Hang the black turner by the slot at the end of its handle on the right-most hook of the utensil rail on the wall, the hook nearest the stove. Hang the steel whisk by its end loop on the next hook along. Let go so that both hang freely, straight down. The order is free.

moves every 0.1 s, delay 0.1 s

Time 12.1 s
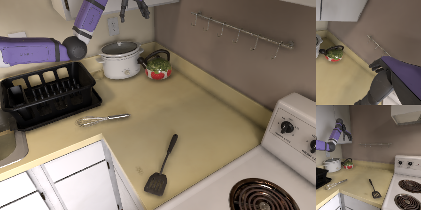C538 R469576509500600500584500555093t515490622i521603619m504605623r487605619l472601598e411593459

hold
R500497500
R500490500e500490500
R500482500e500482500
R500476500e500477500
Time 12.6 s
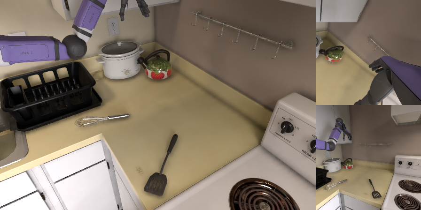C538 R469573509500600500584500555093t515490622i521603619m504605623r487605619l472601598e411591459

R500477500e500477500
R500479500e500479500
R500486500e499486499
R500495500
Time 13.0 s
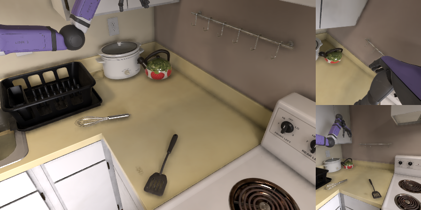C538 R469563509500600500584500555093t515490622i521603619m504605623r487605619l472601598e411581459

hold
hold
hold
hold
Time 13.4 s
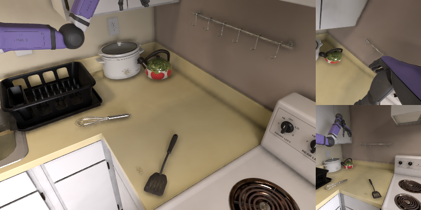C538 R469563509500600500584500555093t515490622i521603619m504605623r487605619l472601598e411580459

R500500500
R502503500499499499500
R505510499498498498500
R509520497497497497500
R512529496495496496500
R515537496493494495500
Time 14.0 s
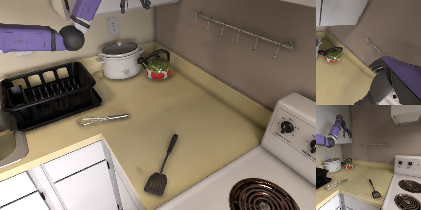C538 R471567508503600498582499557093t515490622i521603619m504605623r487605619l472601598e411583458

R516545495492491494500
R516553493492489493500
R515561492491488493500
R512568491490486493500
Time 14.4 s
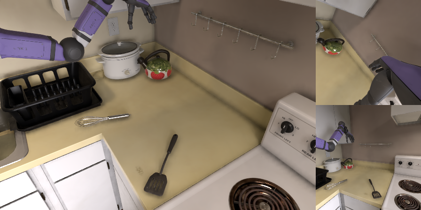C538 R478585506512599488575499566093t515490622i521603619m504605623r487605619l472602598e409594453

R508573491491483494500
R502578489491481495500
R495581489492480495500
R487583488493479496500
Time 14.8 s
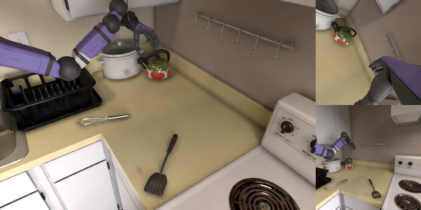C538 R482615502525595479557504582093t515490622i521603619m504605623r487605619l472602598e404610444

R479583489495478498500
R471581489496477499500
R464578488498477501500
R457574489500478502500
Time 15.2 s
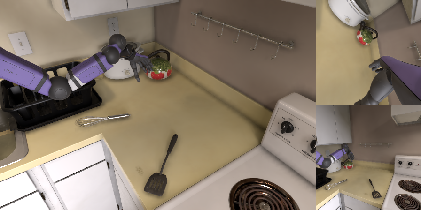C538 R474650497535591480529509595093t515490622i521603619m504605623r487605619l472602598e393627433

R454566489501480503500
R451559489502481504500
R452550490503483504500
R453542491504485504500
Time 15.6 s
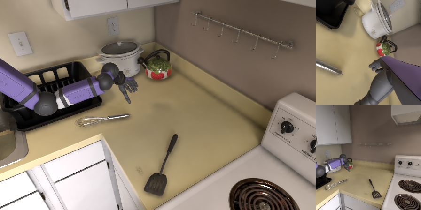C538 R455678492536593492499509600093t515490622i521603619m504605623r487605619l472602598e380638423

R456535493504488504500
R463527493504490504500
R471519495503492504500
R480512496502495503500
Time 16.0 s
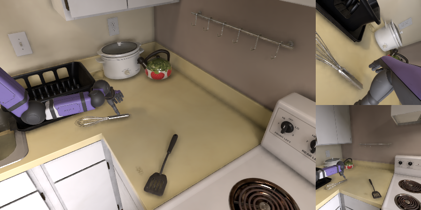C538 R436694489532595504479503598093t515490622i521603619m504605623r487605619l472602598e369643416

R488507499501497501500
R495503499
hold
hold
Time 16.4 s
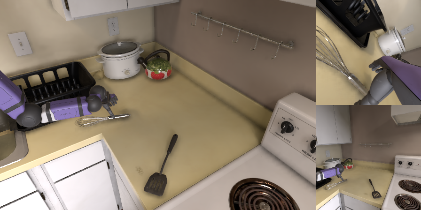C538 R430697488529595507474500597093t515490622i521603619m504605623r487605619l472602598e366644415

hold
R500501500t500505500i500496501m500495500r500495500l500497502
R500503500t500512500i500489503m500488500r500488500l500492504
R500505500t500512500m500488500r500489500l500491504
R500507500t500511500m500488500r500489500l501492504
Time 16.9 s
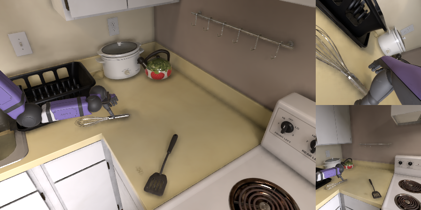C538 R430698488529595507474500597089t515496622i521599620m504600623r488599620l472598600e366644415

R500508500t500511500i500491501m500488500r500489500l501494502
R499508500t500510500i500489501m500488500r500489500l500494502
R499508500t500508500i500490501m500494500r500490500l500493502
R500508500501500501500t500506500i500492500m500495500r500496500
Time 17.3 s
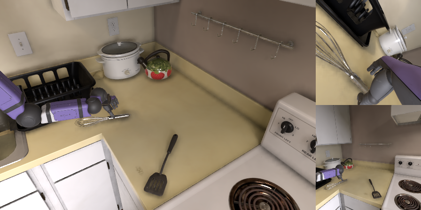C538 R430701488529595507474500597060t515510622i521586623m504584623r488585620l472588604e365644415

R500508500t500505500r500497500l500495502
R501508500500500500500t500500499i500496500m500497500l500496501
R499509500t500497500i500499500l500503499
R500508500t500501500l500499500
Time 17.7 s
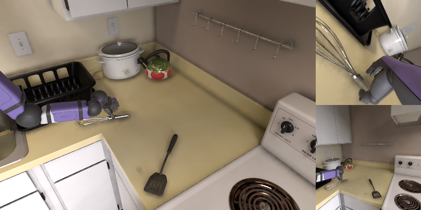C538 R430705488529596508474500597047t515516622i521578623m504579623r488579620l472582606e365644415

R499507500t500501500i500499500
R499507500t501511498i500494500m500496499
R500506500t500501500i500501500m500500499
R501504500i500502500m500501500l501497501
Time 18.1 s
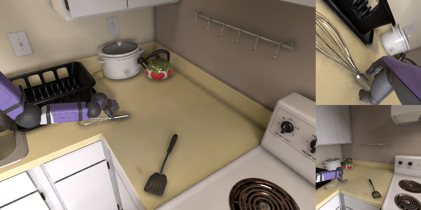C538 R430708488529595508474500597044t515518622i521576623m504577623r488579620l472581606e365645415

hold
Rl500499500
Rl500501500
hold
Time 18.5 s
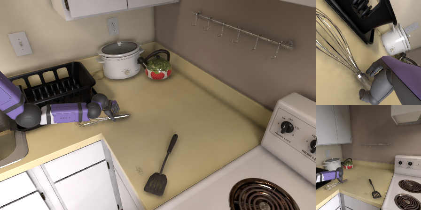C538 R430709488529595508474500597046t515517622i521578623m504578623r488579620l472579607e365645415

hold
R499502500
R499504500
R499505500
R500505500
R500506500
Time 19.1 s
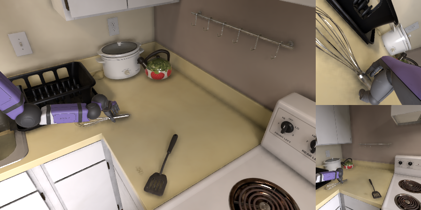C538 R430710488529595508474500597046t515517622i521578623m504578623r488579620l473580607e365645415

R500506500
R500500500
hold
Ri500501500
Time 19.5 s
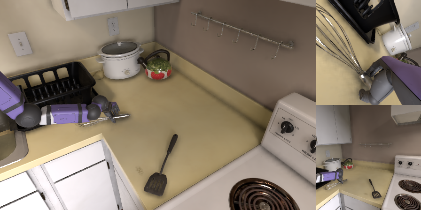C538 R430711489529595508474500597046t515517622i521577623m504578623r488579620l473580607e365645415

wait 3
Rt500501500i500499500m500499500r500499500l500499500
R500500500499498502500t500505500i500495500m500495500r500494500l500495501
R500499500498496505500l500496501
R502498499497493508500t500505500i500495500m500495500r500494500l500495501
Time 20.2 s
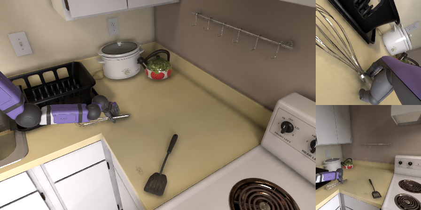C538 R429711488528596508473500596044t515518622i521577623m504577623r488577620l472578607e366644415

R501497499497491510500t500504500i500496500m500496500
R501496500497492509500t500504499i500498500m500499500
R500498500498495507500t501512497i500494499m500496499
R499499500499497504500t500503499i500498500m500499500
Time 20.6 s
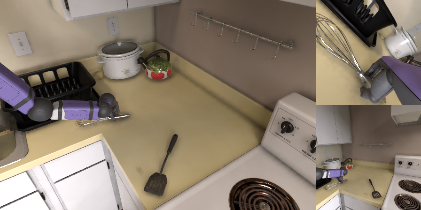C538 R429710488515599506463500593032t515524622i521571623m504571623r488571620l472573608e378639419

Rt500508498i500495499m500497499
R500500500t499495502i500503501m500501501
hold
Rm500497501r500494500l500498500
